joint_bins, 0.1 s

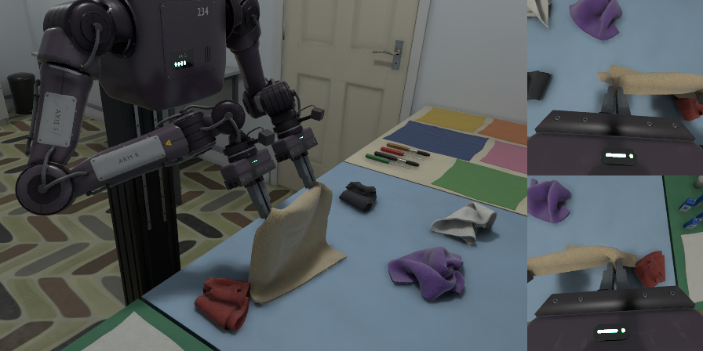R joints 10 32 -54 130 10 -93 51, 398 -67 960, 50 -1 -87, -1 -100 0, 4. L joints -7 27 -31 134 -14 -88 54, 398 107 959, 50 -1 -87, -1 -100 0, 4. Torso joints 805. Base. Camera 853 -688 1425, -53 72 -45, 80 60 2

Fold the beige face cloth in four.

128 129 127 127 128 130 130 0 129 131 126 127 130 130 129 0 134 128 128 128
